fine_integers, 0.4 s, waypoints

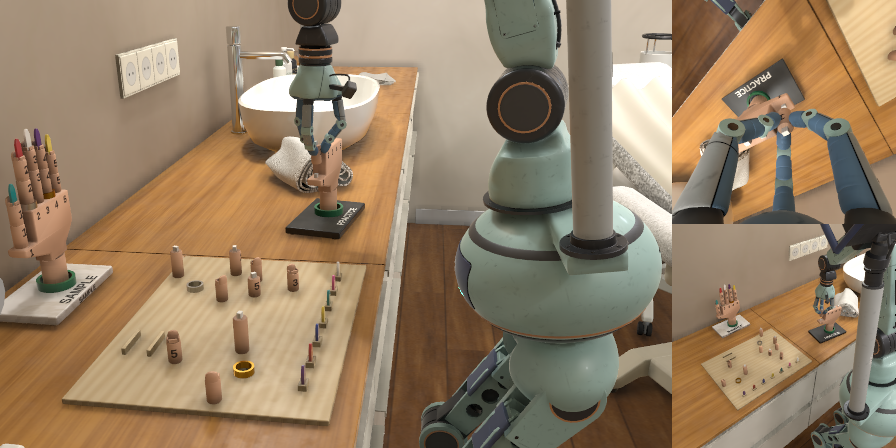R 332 -82 171, 1 0 -100, 95 31 1, 12, tips 0 -12 146, 13 8 146, -13 7 146. Base. Camera 150 1108 482, 12 -93 -36, -99 -12 -1
33240,-8184,17113,18396,25416,111,1188,0,-1241,14589,1291,761,14550,-1258,705,14595,0,0,0

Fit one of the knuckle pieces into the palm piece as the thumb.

33227,-8229,16732,18395,25414,105,1768,0,1151,13082,-1620,-936,12345,1825,-912,12104,9,-4,0
